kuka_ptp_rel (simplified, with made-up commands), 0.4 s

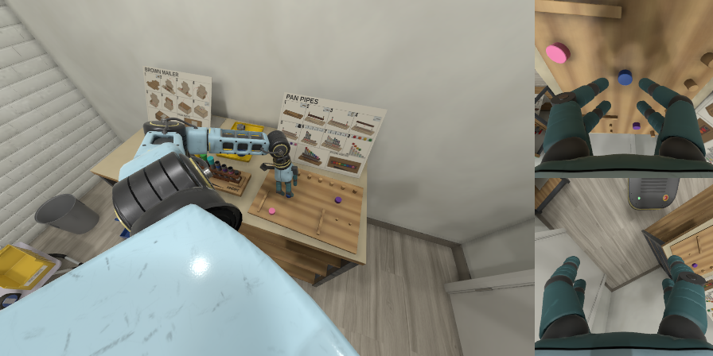R joints -12 123 35 120 128 -90 -46, 364 -262 407, 0 0 -100, 0 100 0, 112, tips 19 -66 131, 19 66 131, -19 66 131, -19 -66 131. L joints 8 71 -29 110 -107 65 59, 410 323 67, 14 -22 -97, 84 54 -1, 38, tips 18 27 131, 19 -28 131, -19 -27 131, -19 27 131. Torso joints 727. Base. Head 52 53. Camera 98 60 659, 37 48 -80, 79 -61 0

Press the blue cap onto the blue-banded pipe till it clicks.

R: PTP_REL {A1 0.09, A2 0.00, A3 0.04, A4 0.09, A5 0.05, A6 -0.03, A7 0.09}
L: PTP_REL {A1 1.25, A2 -2.24, A3 -0.84, A4 -0.74, A5 -1.68, A6 1.06, A7 0.51}
L: GRIP(38.5)
